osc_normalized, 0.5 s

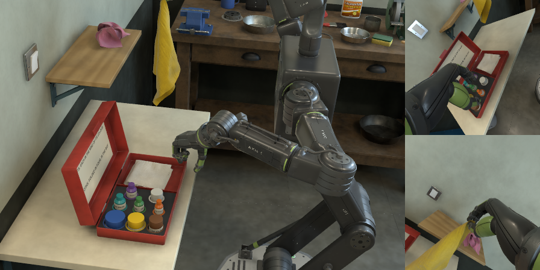R 479 -66 1389, 60 5 -80, 80 7 60, 0, tips 17 45 122, 23 57 125, 6 53 124, -10 43 56, -22 42 51. L 339 337 1054, 8 -6 -100, -78 62 -10, 40, tips 15 -19 124, 24 -74 125, 6 -75 125, -10 -40 66, -22 -39 60. Base. Camera 210 1626 1965, 6 -84 -53, -99 -10 5

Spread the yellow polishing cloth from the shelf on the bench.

[-0.081, -0.099, -0.073, -0.018, 0.134, 0.081, 1.00, 0.000, 0.000, 0.000, 0.000, 0.000, 0.000, 0.000, 0.000, 0.000, 0.000, 0.000, 0.000, 0.000, 0.000, 0.000, -0.001, 0.000, 0.000, 0.000, 0.000, 0.000, 0.17, 0.000, 0.000, 0.000, 0.000, 0.000, 0.000, 0.000, 0.000, 0.000, 0.000, 0.000, 0.000, 0.000, 0.000, 0.000, 0.000, 0.000, 0.000]
